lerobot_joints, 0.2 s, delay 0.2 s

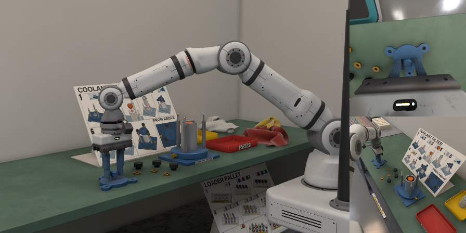R joints -55 47 66 0 67 55, 446 554 34, -1 0 -100, 0 100 0, 35. Torso joints 415. Camera -603 1277 401, 72 -67 -16, -68 -73 -1
{"j1.pos": -55.0, "j2.pos": 47.4, "j3.pos": 65.6, "j4.pos": 0.4, "j5.pos": 67.1, "j6.pos": 54.9, "grip.pos": 32, "t1.pos": 414.8}

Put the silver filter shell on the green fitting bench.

{"j1.pos": -54.9, "j2.pos": 46.6, "j3.pos": 64.4, "j4.pos": 0.4, "j5.pos": 69.1, "j6.pos": 54.9, "grip.pos": 32, "t1.pos": 414.8}
